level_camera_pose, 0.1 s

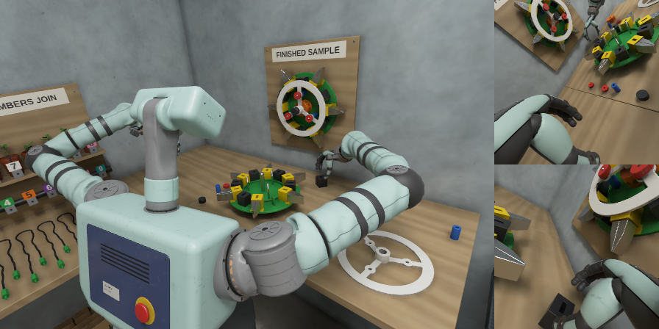R 235 454 878, -28 94 16, -13 -21 97, 49, tips 13 8 104, 20 70 106, 6 70 106. L -345 344 937, 0 100 -1, -90 0 -43, 49, tips 13 -9 104, 20 -70 105, 5 -70 105. Base. Camera 1363, -4 41 91, 99 11 0
R559613470472594516487479597049t500500500i500500500m500500500 L414586484500600499410500457049t500500500i500500500m500500500 B500500500

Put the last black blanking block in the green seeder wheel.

R559615470472594516487479597048t500501500m500499500 L414586484500600499410500457048t500500501
